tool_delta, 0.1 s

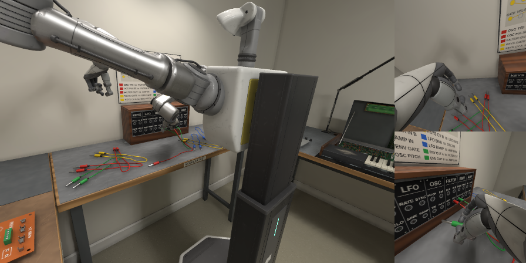R -177 344 1023, -42 84 34, 43 -14 89, 0, tips 18 40 122, 19 62 123, 7 49 68, -11 46 60. L -399 118 779, 9 96 25, 93 0 -36, 5, tips 17 -35 122, 19 -66 123, 7 -47 80, -11 -43 71. Base. Camera 451, 2 32 95, 100 -6 0

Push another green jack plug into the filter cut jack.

R491538500481495520500t503526487i505476485m500500500r500499501 L501500500500500500499t500499500i500501500m500500500r500500500 B500500500
